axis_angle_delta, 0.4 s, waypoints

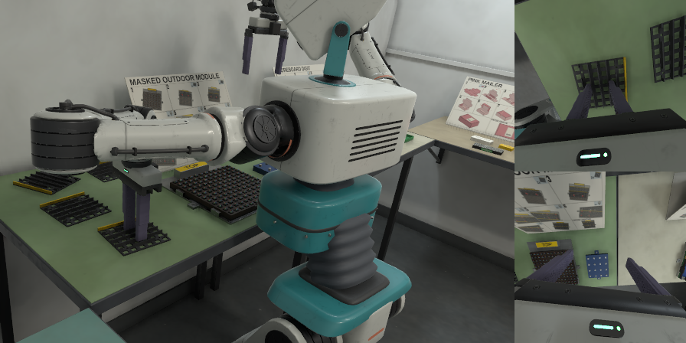R 569 -270 312, 0 0 -100, -8 -100 0, 128. L 286 333 18, 0 0 -100, 100 4 0, 42. Base. Camera -501 755 551, 66 -65 -38, -66 -74 13

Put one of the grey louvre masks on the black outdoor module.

right position: 0.0 0.0 0.0; rotation: -0.16 -0.44 0.88 0.1
left position: 0.0 0.0 0.9; rotation: 0.31 -0.94 -0.11 0.1; gripper: 2.8
base: 0.0 0.0 0.0
